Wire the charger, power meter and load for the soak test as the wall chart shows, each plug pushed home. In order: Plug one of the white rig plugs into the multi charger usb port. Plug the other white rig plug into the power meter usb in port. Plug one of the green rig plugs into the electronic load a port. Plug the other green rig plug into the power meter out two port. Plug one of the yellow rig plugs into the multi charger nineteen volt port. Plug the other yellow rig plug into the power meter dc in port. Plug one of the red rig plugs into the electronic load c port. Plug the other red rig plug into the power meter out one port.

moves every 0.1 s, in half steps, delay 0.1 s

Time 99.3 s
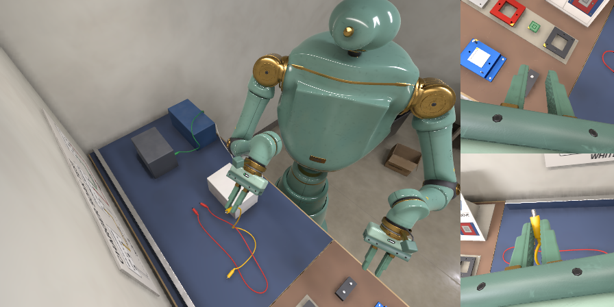C551 R491669333450558435421500561010e498690415 L591696298467577445414500550024e666684361

R502500501
hold
hold
hold
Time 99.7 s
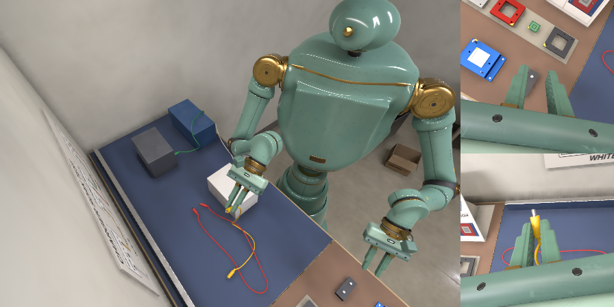C551 R491669333450557435421500561010e498690415 L591696298467577445414500550024e666684361

hold
hold
B494503494
B483507483
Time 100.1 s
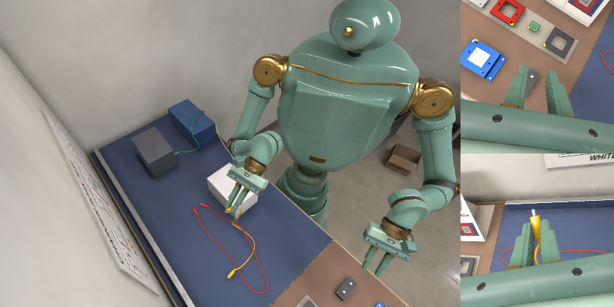C551 R491669333450557435421500561010e498690415 L591696298467577445414500550024e666684361

B472512471
B463517462
B457521456
B454522452
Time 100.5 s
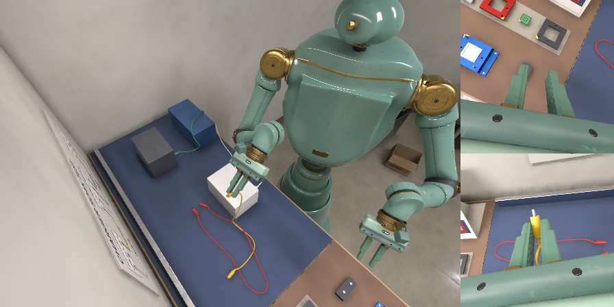C551 R492669349445557439426500567010e505690430 L589696307463577447418500557024e669684363

B454522452
B458520456
B464517463
B473512473
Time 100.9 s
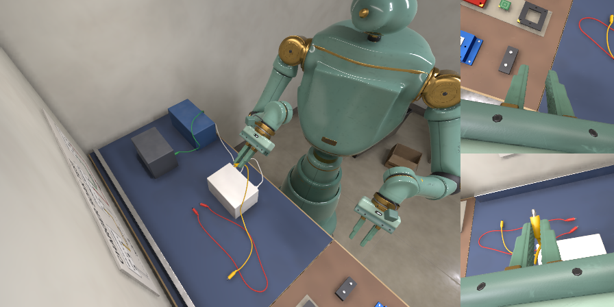C551 R497668377437557447436500577010e521690455 L588696322456577453426500568024e674684366

B485507484
hold
hold
hold
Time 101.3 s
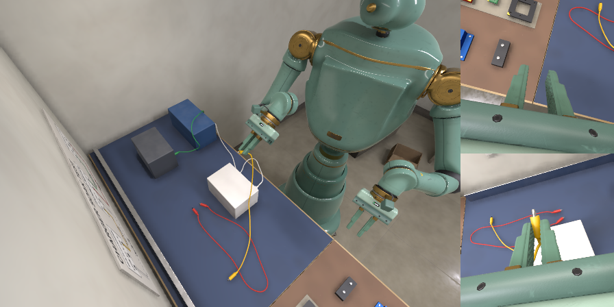C551 R500668388434557451440500580010e529690464 L588696327454576455430500572024e676684367

hold
hold
hold
hold
